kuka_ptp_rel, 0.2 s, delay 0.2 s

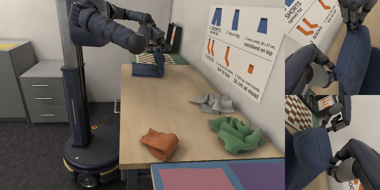R joints 72 25 -86 119 29 -48 26, 472 108 340, 47 23 -85, 18 92 35, 0, tips 12 37 125, 17 52 126, 6 45 63, -10 43 56, -22 42 51. L joints 44 83 -51 132 66 -44 22, 456 248 335, 14 -10 -98, -83 53 -17, 0, tips 12 -37 124, 17 -53 126, 7 -45 63, -10 -43 56, -22 -41 51. Torso joints 759. Base. Camera 482 -1189 624, -8 89 -45, 99 11 4

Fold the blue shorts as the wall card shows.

R: PTP_REL {A1 -0.14, A2 -0.07, A3 0.02, A4 0.28, A5 -0.56, A6 -0.46, A7 0.17}
L: PTP_REL {A1 -0.02, A2 0.14, A3 0.01, A4 0.14, A5 -0.02, A6 0.08, A7 0.08}
SET_base({forward -16.5, left 0.0, turn_left -0.02})
